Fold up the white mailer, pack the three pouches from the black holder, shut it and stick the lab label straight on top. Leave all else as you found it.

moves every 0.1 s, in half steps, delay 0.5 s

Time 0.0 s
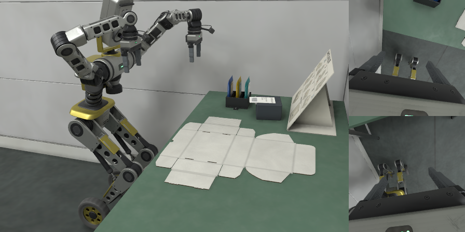C523 R451603637500600500465500406110e385568615 L524611702500600500465500406110e490569764

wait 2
R499500497500502500500
R496500492501504498500
R494498488502506497500
R490498483502508494500e480508498
R488498479502510494500e472510498
R487498476505512493500e472516495
R485500473506514492500e468520493
R482502470506514492500e465526491
R479504471507516490500e465530491
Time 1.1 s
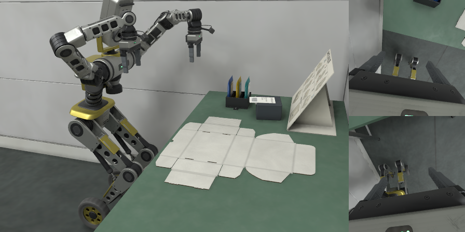C523 R450603635501600501463501407110e384570614 L524611702500600500465500406110e490569764

R480508469510516490500e464536489
R482510470510516490500e467540487
R483514471511516491500e470542487
R485518473514514490500e471548485
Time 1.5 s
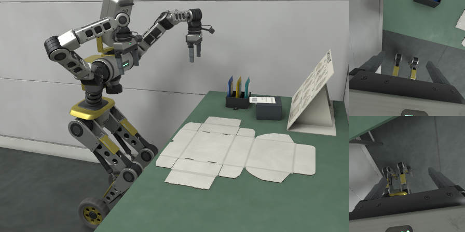C523 R447602630507600504454507411110e378573613 L524611702500600500465500406110e490569764

R488520475515512489500e475554483
R492522480515512489500e483556483
R497526486514510490500e490558483
R504528491516506491500e498558482
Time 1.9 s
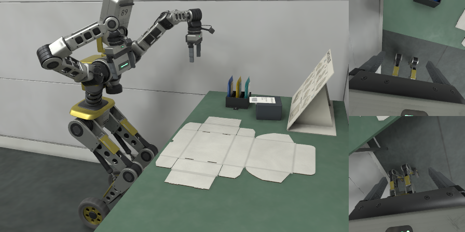C523 R443604623516598509445517418110e370581611 L524611702500600500465500406110e490569764

R512528496516502491500e506558480
R519528504515500493500e518556478
R524526511513498495500e525554478
R529522518512494494500e535546478
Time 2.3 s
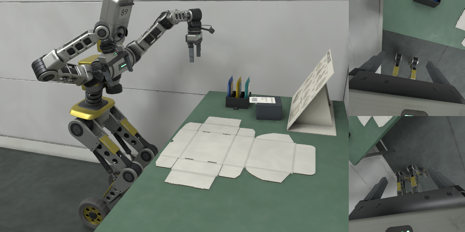C523 R441608618526595519439531427110e364593607 L524611702500600500465500406110e490569764

R535518524509492494500e544542479
R540514530505490496500e551538479
R543512537502488497500e557526481 Le502500501
R543506540499486497500e558514487
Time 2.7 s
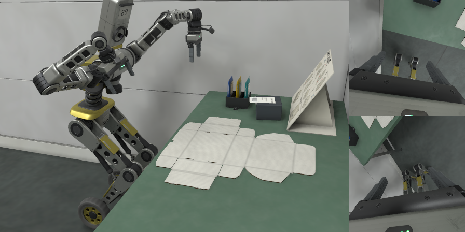C523 R443614617532590529440543433110e366606602 L524611702500600500465500406110e490569764

R543500544497486498500e562504487 Le500496500
R540500547494486498500e562494492 Le498500499
R537496548491486499500e562486494 Le498506499
R535494548487486501500e562474499
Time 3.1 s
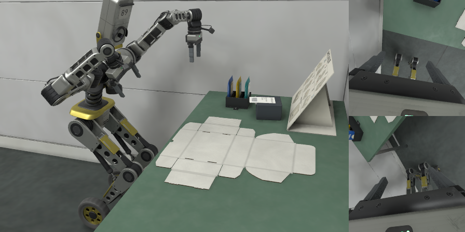C523 R451619622534586537445550433110e375616598 L524611702500600500465500406110e490569764

R531492546483488500500e553468500
R526490543481490499500e548462504
R523492540481490499500e548460509
R519492535480492498500e541458511
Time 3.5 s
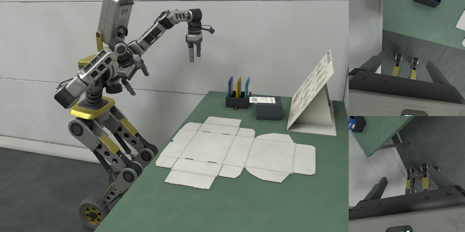C523 R460619632531587538454549426110e389617595 L524611702500600500465500406110e490568764

R516492533478494500500e533452513
R512492528478496500500e529452515
R511492522480496498500e523456516
R510494517480498498500e519456518
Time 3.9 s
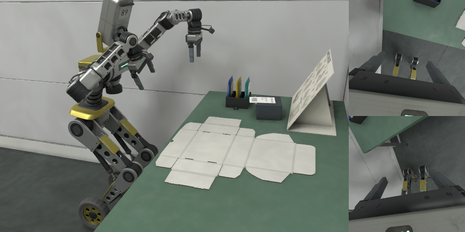C523 R467618642527591530461539417110e402610595 L524611702500600500465500406110e490569764

R508494513480500498500e515458517
R506494512481500499500e512460518
R504494508484500499500e507464517
R504494505485502497500e505472513
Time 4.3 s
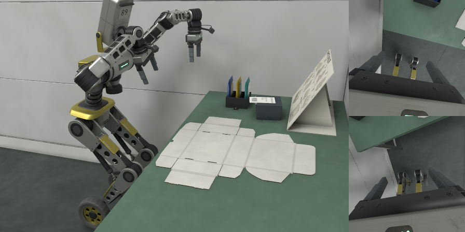C523 R471616649526595516465525410110e410600598 L524611702500600500465500406110e490569764

R503496502487502498500e504476512
R503496502491500499500
R502496501494500498500
R502498501496500499500e498488506
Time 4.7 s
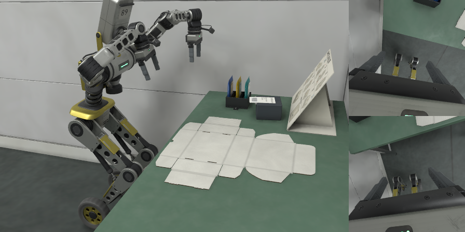C523 R473615653527596500466509406110e414589603 L524611702500600500465500406110e490569764

hold
hold
hold
hold
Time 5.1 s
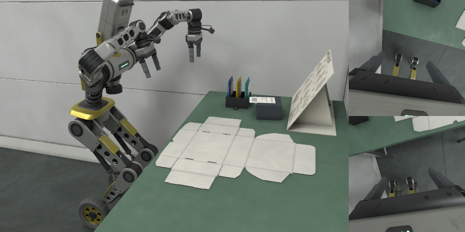C523 R473614653529595491466502406110e414585605 L524611702500600500465500406110e490569764

B500500495
B500500487
B500500478
R498500499 B500500469
B500500460
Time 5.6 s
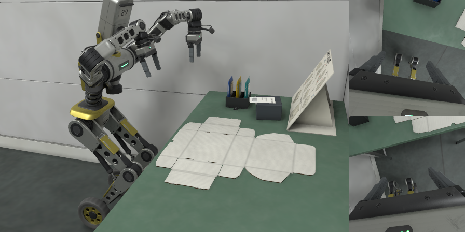C523 R473613653529595490466500406110e414584606 L524611702500600500465500406110e490569764

R498500499500502500500 L499500497 B500500452
B500500445
B500500439
B500500434
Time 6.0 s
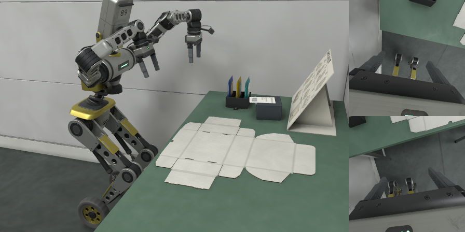C523 R471613651529595489462500407110e410584606 L523611697500600500462500408110e491569761

R498500499 L498500499 B500500429
B500500425
B500500422
B500500421
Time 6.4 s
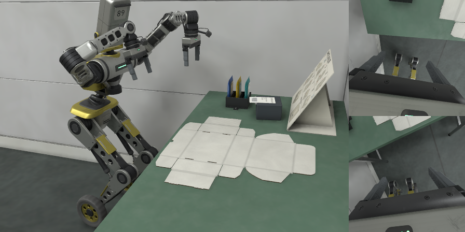C523 R459613642526595484448500414110e392584606 L518611680500600500449500414110e496569748

B500500420
B500500421
B500500423
B500500426
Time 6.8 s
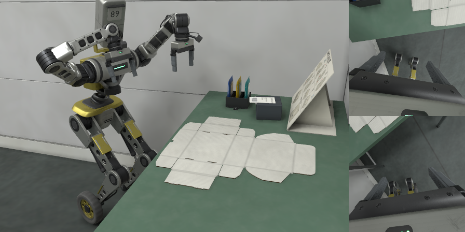C523 R437613631522595478429500430110e360584614 L503611654500600500429500429110e498569722

B500500429
B500500434
B500500440
B500500447
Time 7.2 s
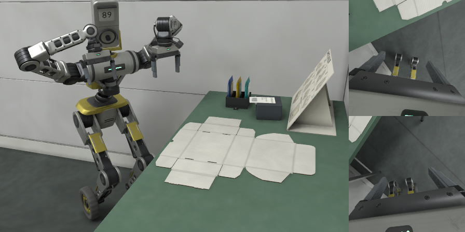C523 R412613626516595474414500449110e334584628 L482611632500600500414500449110e494569699

B500500454
L502500501 B500500461
R503500499 B500500470
B500500479
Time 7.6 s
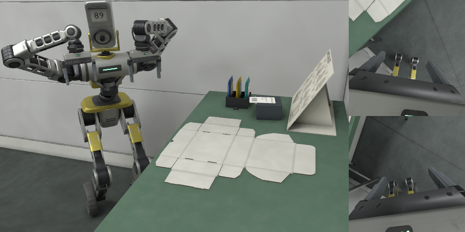C523 R393613626511595471406500466110e319584641 L463611619500600500406500466110e489569685

L503500499 B500500488
B501500496
B506500500
B514500501
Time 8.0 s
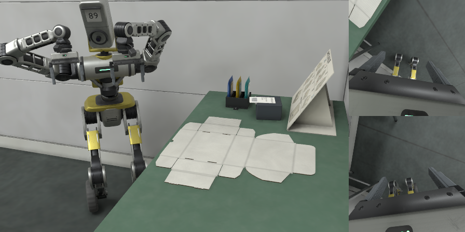C523 R379613629506595470402500480110e307584654 L447611611500600500402500480110e482569673

B522500500
B529500500
B537500500
R501500498 B544500500
